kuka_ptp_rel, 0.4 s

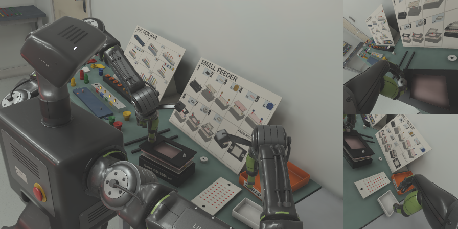R joints 137 91 -118 126 93 -68 12, 381 -328 963, 1 1 -100, 90 43 1, 40, tips 15 19 124, 23 74 125, 6 74 125, -10 40 66, -21 40 59. L joints 119 12 -110 120 86 -95 145, 384 50 911, 1 0 -100, -75 -66 0, 19, tips 16 -30 124, 23 -64 124, 6 -64 124, -10 -43 56, -22 -42 50. Torso joints 320. Base. Camera -315 -624 1563, 66 56 -50, 67 -74 5

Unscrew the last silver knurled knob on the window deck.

R: PTP_REL {A1 0.04, A2 -0.01, A3 0.04, A4 0.10, A5 -0.02, A6 -0.06, A7 0.11}
R: GRIP(40.1)
L: PTP_REL {A1 0.66, A2 -7.67, A3 -4.42, A4 -16.04, A5 21.32, A6 -4.88, A7 23.21}
L: GRIP(4.7)
L: SET_thumb({thumb_x -0.8, thumb_y 4.1, thumb_z 2.1})
L: SET_index({index_x 1.0, index_y -3.0, index_z 1.3})
L: SET_middle({middle_x 1.0, middle_y -2.3, middle_z 1.9})
